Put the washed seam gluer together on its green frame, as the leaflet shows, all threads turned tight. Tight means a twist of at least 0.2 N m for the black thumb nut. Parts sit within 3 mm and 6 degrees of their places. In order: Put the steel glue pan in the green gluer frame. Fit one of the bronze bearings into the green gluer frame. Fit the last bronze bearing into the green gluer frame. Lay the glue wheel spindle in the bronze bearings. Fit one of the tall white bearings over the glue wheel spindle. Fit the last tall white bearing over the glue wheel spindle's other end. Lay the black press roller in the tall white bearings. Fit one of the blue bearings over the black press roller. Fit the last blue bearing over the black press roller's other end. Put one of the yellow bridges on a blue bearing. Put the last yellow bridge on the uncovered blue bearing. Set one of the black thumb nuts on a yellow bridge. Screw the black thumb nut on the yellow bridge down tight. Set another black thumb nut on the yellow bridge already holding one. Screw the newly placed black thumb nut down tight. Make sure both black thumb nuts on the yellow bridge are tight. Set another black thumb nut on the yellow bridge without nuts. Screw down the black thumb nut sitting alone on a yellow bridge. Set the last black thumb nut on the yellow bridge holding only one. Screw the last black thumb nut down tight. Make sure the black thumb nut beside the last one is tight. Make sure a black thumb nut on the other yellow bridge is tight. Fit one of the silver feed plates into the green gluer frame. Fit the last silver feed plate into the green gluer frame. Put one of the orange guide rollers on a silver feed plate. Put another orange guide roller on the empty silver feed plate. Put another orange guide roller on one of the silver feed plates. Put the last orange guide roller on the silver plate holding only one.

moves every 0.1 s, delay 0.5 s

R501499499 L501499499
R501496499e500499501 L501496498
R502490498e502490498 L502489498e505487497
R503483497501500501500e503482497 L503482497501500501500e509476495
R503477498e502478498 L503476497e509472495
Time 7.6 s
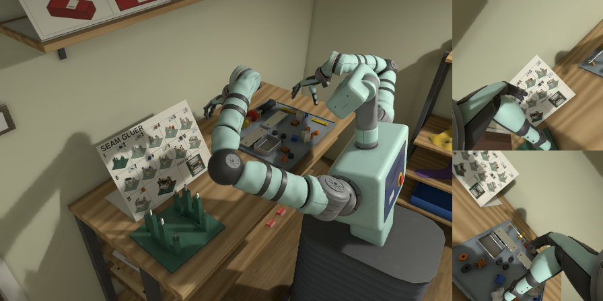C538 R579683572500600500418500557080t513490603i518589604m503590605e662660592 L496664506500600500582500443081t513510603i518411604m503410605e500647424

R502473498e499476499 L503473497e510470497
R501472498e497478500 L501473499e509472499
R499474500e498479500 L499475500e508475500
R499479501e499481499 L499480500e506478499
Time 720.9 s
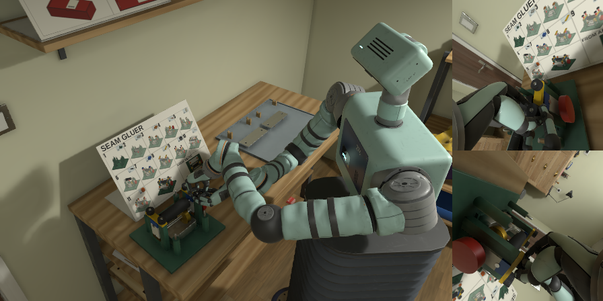C538 R477710464416524548451500413019t512518604i512560605m506539553e567713522 L476709464501600499600499498017t516481604i512440605m506462554e526664394

R502498502500484500500i500499500 L501498501500485500500t499498500
R502498503500484500500m500500501 L501498500500484500500t499498500
R501498502500484500500 L501498499500484501500
R501499501500483500500 L501499499500485501500
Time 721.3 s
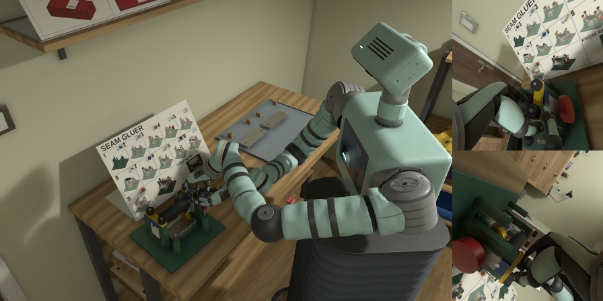C538 R477711464415524547452500412022t512515604i512564605m505537561e566712524 L476709464500600499600500500024t513487604i512437605m506464561e526664394

R501498501499483500500m501501500 L501499499500485500500t500499500
R501498501499485500500 L502498499500485500500
R501498501500491500500m500500499 L502498499500491500500
hold
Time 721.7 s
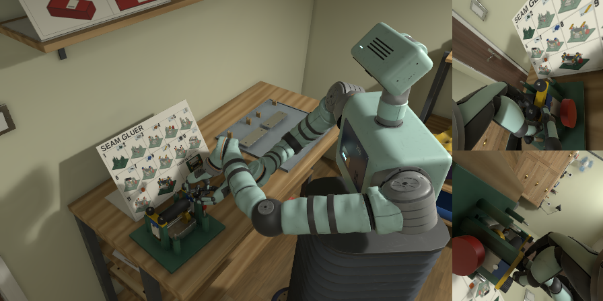C538 R477711465407524526473501404021t513516604i512563605m505536564e563705537 L476709465500600500597500522022t512485604i513437605m506464562e527665401

hold
Rt500502500i500497500 Lt501497500i500503500
Rt500505500i500495500 Lt501495500i500505500
Ri500495500 Li500505500
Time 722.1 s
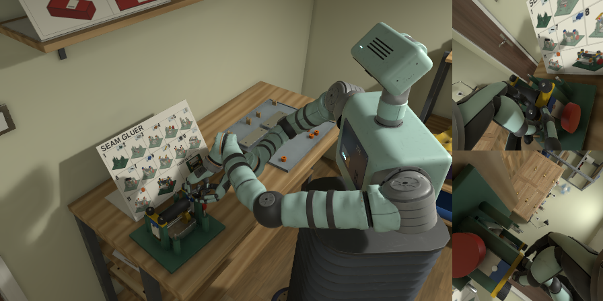C538 R477711465403524504495500400021t513516604i512563605m506537564e560696547 L476709465500600500590500543021t512484604i513437605m506464562e529664406

Rt500504500i500495500 Lt500496500i500505500
Rt500504500i500495500 Lt500496500i500505500
Rt500504500i500495500 Lt500496500i500501500
Rt500501500i500500499 Lt500499500i500502500
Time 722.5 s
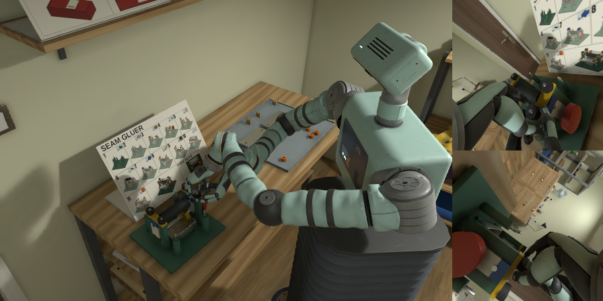C538 R477711465403524503497500400019t513517604i513561605m505536563e560696547 L476709465500600500590500544019t513483604i513439605m506464562e529664406

Rt501513496i502486495m500500498 Lt501485496i502516495m500500499
Rt503527489i505472488m500500497 Lt503472488i505530487m500500497
Rt504537481i507464480 Lt504463481i507537479
Rt504535482i507465481m500500497 Li507535480m500500497
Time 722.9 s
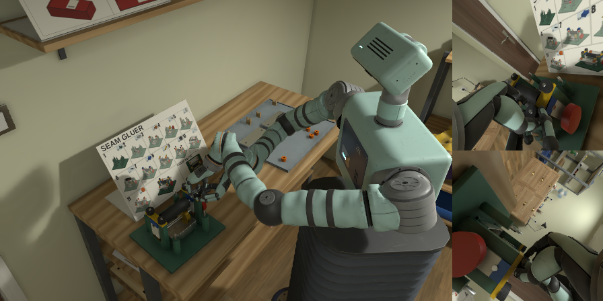C538 R477711465403524503497500400012t513522605i513557605m505536563e560696547 L476709465500600500590500544012t513478605i513443606m506464562e529664406

R501499498500505500500t504535482 L501498499500505500500i507536479m500500497
R501499498500510500500m500500497 L501498499500510500500t505464481
R501499497500512500500i507465480 L501498498500512500500m500500497
R501498497500513500500 L501498499500513500500
R501498498500513500500i507466481m500500497 L501498499500513500500
R501499498500513500500 L501498500500513500500t501464481m500499498
R501499498500514500500e505514474 L501498500500513500500e497497488
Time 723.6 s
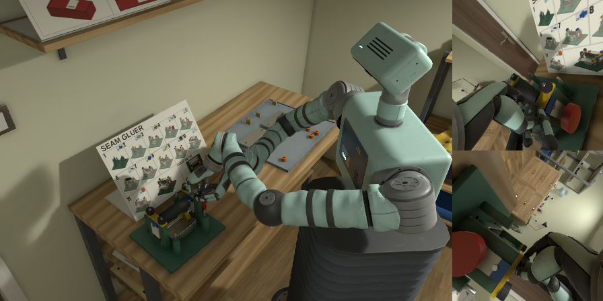C538 R477711465403524508491500400009t513524604i513555605m505537559e561699544 L476709465500600500592500539009t513476604i513445605m506463557e528665404

R501498499501514500500t506537481i507467482m500501498 L501498500500513500500
R500498499501514501500 L501498501500513500500
R498499500500513501500 L500498501501512500500t497465482i508537479m500500499
R499499501500508500500 L501498502501508500500
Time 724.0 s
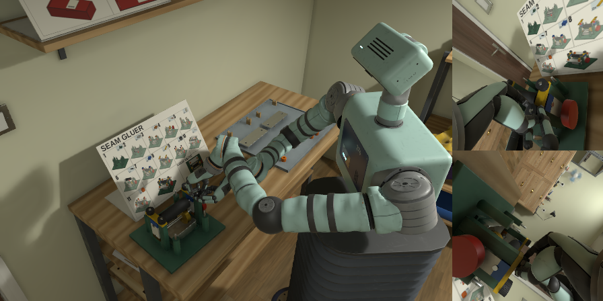C538 R477711464407525526473500404010t512523604i513554604m505537556e564707534 L476709464500600499598500521009t517475604i513445605m506463555e527665399

L501498502t494465482
hold
hold
R501499501500500500500 L501499501500500500500
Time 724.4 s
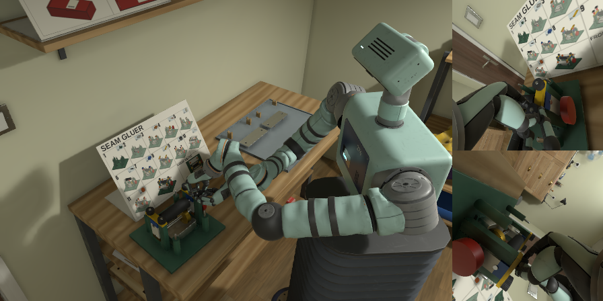C538 R478710464412524542457500410009t513523604i513553604m505537553e566711525 L476709464500600499600500504009t520475604i512445605m506462553e527664395

Lt493465481i507537478
hold
hold
R499499502t504524491i504480492 Lt499478491i505524490
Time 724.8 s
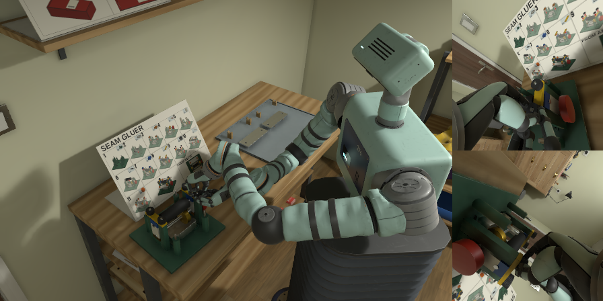C538 R478710464415524547452500413009t512523604i513553604m505538553e567713522 L476709464500600500600500497008t521475604i512445605m506463553e526665393

R498499503500501500500t501504499i501496499 Lt504498500i500503499
Rt499500500i499501500 Lt507509503i499496501
R499500503500501500500t499500500i497501500 Lt508509503i500495501
Rt500499500i499502500 Lt508508502i500496500
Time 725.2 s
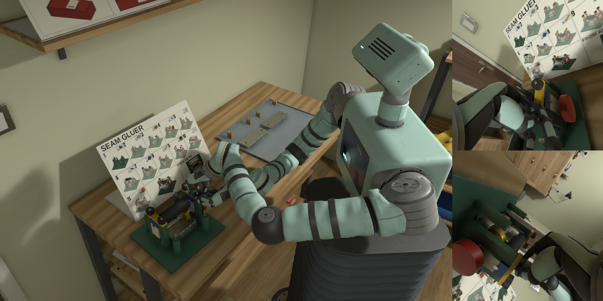C538 R478710463415524547452500412009t512523604i513552604m505538553e567713522 L476709463500600500600500498008t514474604i513446605m506463552e526665393

Rt500499500i499502500 Lt508508502i500497500
Rt500493499i499508500m500500502 Lt509515502i500493500m500501503
Ri499510500m500499507 Lt510518501m500501506
Rt501496500i500506501 Lt508516500i500496500m500501506
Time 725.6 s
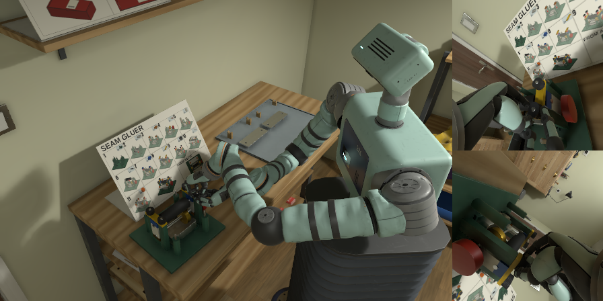C538 R478710463415525547451500413012t512521605i514554604m505538553e567713521 L476709463499600500600501497004t506470602i513445605m506463552e526665393

Ri500501501m500499510 Lt502511500m499500505
R501497499t500501501 L501497499t498502500m499500504
R501493498i500499500m500500503 L501493499t496496500
R501490499t500501500 L501489500t496494500m500500502
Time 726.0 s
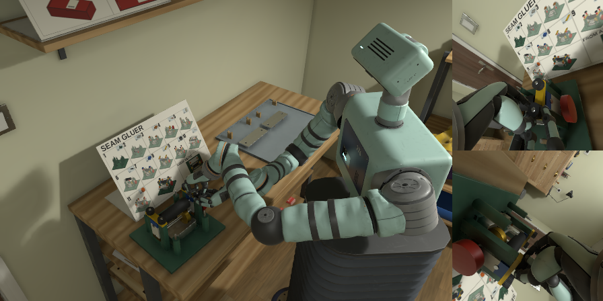C538 R477711464416524548451500413019t512517604i513560605m505538552e567713521 L476709464500600500600500497015t513479604i513439605m506463554e526665393

R502488499 L501487500
R500487501499501499500 L500487501500501500500
R497487503497502496500 L497488503500502500500
R493489506496503493500 L493490506500503500500
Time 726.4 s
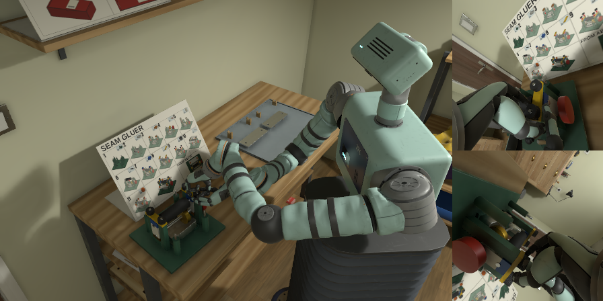C538 R477710465416525548451500413022t513515605i513563606m505536563e567713521 L476709464500600500600500497027t516490604i513437605m505464561e526664393

R488493510495503491500 L489494511500504500500
R485496513494503491500 L486498513500504500500t499499501
R484497515494504492500 L486499514500503500500
R486499514495504492500 L487500513500503501500
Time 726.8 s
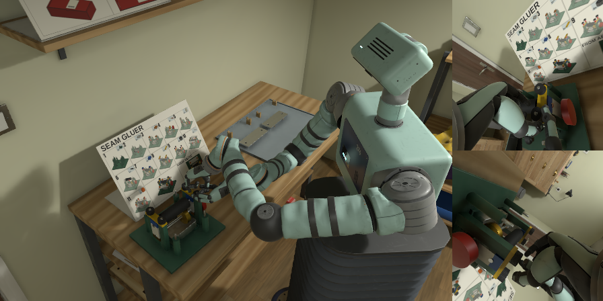C538 R477705465417527548450500414022t513515604i513563605m505537563e565712520 L476704465500600500600500496022t513485604i513437605m505464562e526662394

R489502510494503492500 L490503509501504501500
R493502506495503493500 L494504505501503501500
L498502501
hold
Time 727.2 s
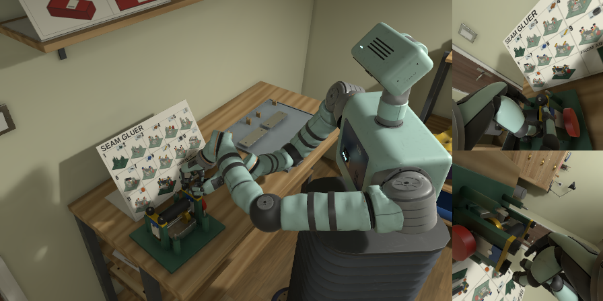C538 R472704469422539549446500416022t513515604i513563605m505537562e562711518 L471703469501600499600499491022t513485604i513437605m505464562e526660399

Lt498501499
hold
Rm499500500
hold
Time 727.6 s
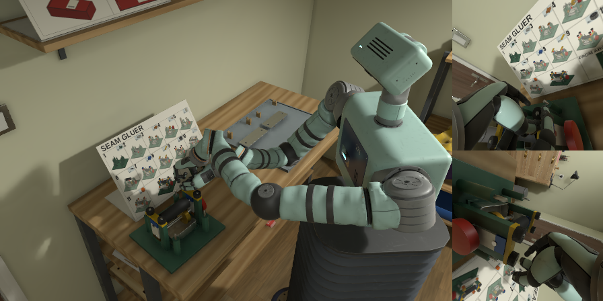C538 R466705474431553550441500419022t513515604i513563605m505537562e558709516 L466704474500600500599500487021t513484605i513437605m505464562e527658406

hold
Rm500499500
hold
hold
R500502499 L501502498500501500500
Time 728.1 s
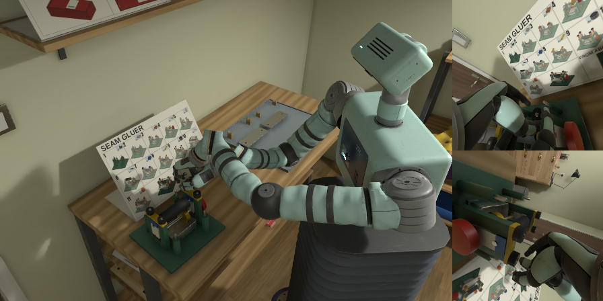C538 R467705474431553550441500419022t513515604i513563605m505537562e558709516 L466704474500600500599500487022t513484604i513437605m505464562e527659406

R500505499m500499501 L501505498
R501506500 L501506499
R501506500 L502505499
R501505500 L502504498
R501503500m501500501 L501503498
R501502500 L501502499
R501502500 L502501499
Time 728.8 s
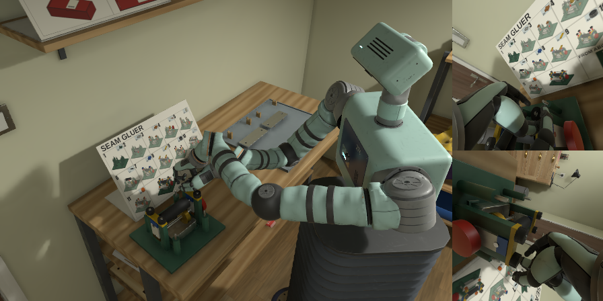C538 R466707474431553550441500419022t513515604i513563605m505537562e559710517 L466706474500600500599500486022t513485604i513437605m505464562e527660406

hold
hold
Lt498500501
hold
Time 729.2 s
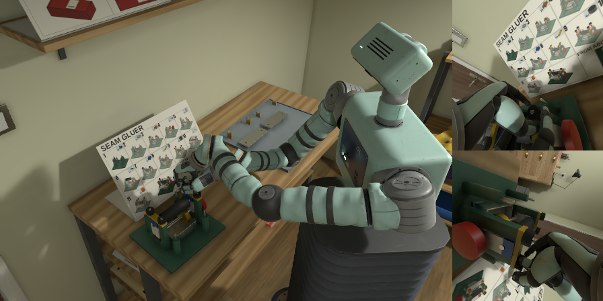C538 R466709474431553550441500419022t513515604i513563605m505537562e559710517 L466708474500600499599500486022t513485604i513437605m505464562e528660406

Rt500501500m499499501 Lt499499500i500501500
hold
Rt500503500i500497500m499499500 Lt499495499i500503500
Rt500505500i500495500 Lt499494500i500505500
Ri500495500 Li500505500
Rt500504500i500495500m501500500 Lt499496500i500505500
Rt500504500i500495500 Lt499495500i500501500
Rt500504500i500494500 Lt499494500
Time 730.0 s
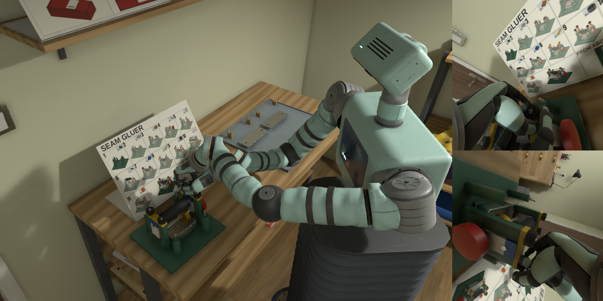C538 R466710474431553550441500419021t513516604i513563605m505537563e560710517 L466709474500600500599500486020t513484605i513437605m505464562e528661407

Rt500506499i501493498
Rt501520493i503479492m500500497 Lt499498499i500501500
Rt504533485i506468483 Lt500484495i502516496m500500499
R502498499t505536482i507465480 Lt502470487i504529488m500500498
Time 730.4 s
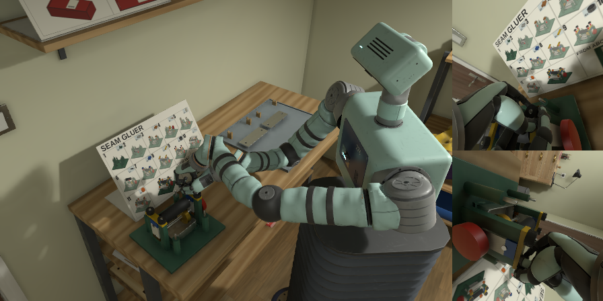C538 R466710474431553550441500419014t513521605i513558606m505537563e559710517 L466709474500600499599500486015t514480605i513442606m505464562e528661406

Rt505536481i508464479m500500497 Lt504462479i507536480m500500497
R503498497500505500500 L501498498500505500500t504462480i505535481m500500497
R502498496500510500500t505535482m500500497 L501498498500510500500m500500497
R502498496500512500500m500500497e495499484 L501498497501512500500m500500497
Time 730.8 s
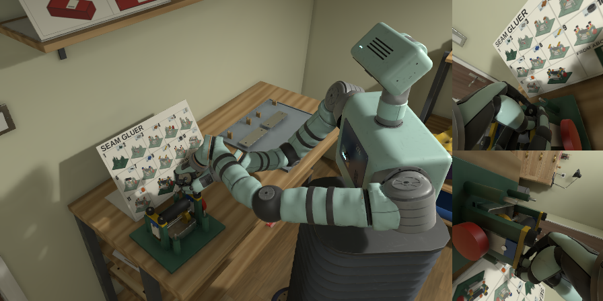C538 R466710474431553550441500419010t513524604i513555605m506538562e559710517 L466709474500600500599500486011t514477605i513443605m505464562e528661406

R502498496500512500500e491496489 L501498498501512500500
R502497496500512500500e490495489 L501498498500512500500m500500497
R502497496500513500500t507536481i508465480m500500498e489495488 L501498498500513500500
R502497496500513500500e489494486 L501498499500513500500
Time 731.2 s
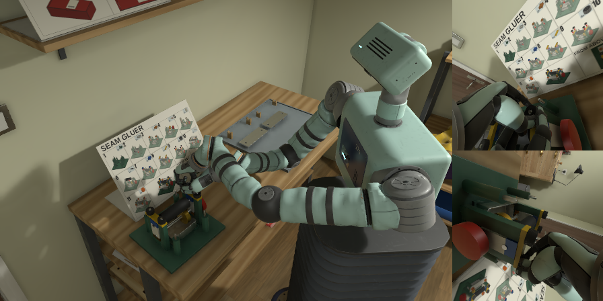C538 R466710474435553555436500424009t512525604i513555605m506538559e560710513 L466709474500600499598500479009t515475604i513445605m505464558e527661405

R502497496500513500500e489494485 L502498500500512500500t500463480m500499498
R501497497501513500500m500500498e489493486 L502498500500512500500
R501497497500513500500e489492485 L502498500500512500500t498466483i506532484
R501497498500514500500 L502498500500512501500t498466482i507533482m500499499
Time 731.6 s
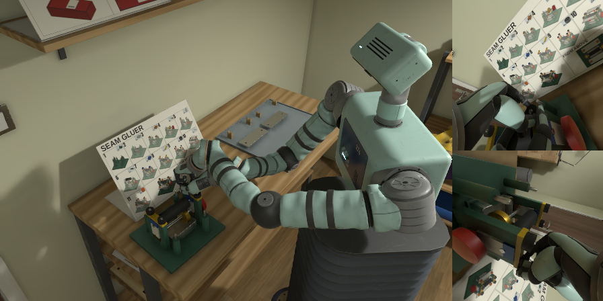C538 R466711474446553565423500436009t510524604i513554605m506538556e556709510 L466709474500600500592500461009t517475605i513445605m505464555e527662401

R502497498501513500500 L502498500500512501500t498464481i507535481
R503497496500508500500 L502498500500508500500
Lt496464481i507534481
Rt508536481i507466481m500499499
